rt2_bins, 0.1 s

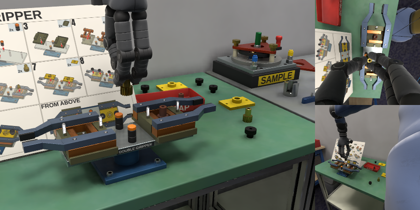R 663 101 172, -1 -2 -100, -96 28 0, 0, tips 0 -11 176, 15 11 178, -15 7 177. Camera 179 495 362, 66 -65 -38, -70 -71 0

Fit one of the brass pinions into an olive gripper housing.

0 129 145 126 128 128 128 255 128 128 128 128 128 128 128 128 128
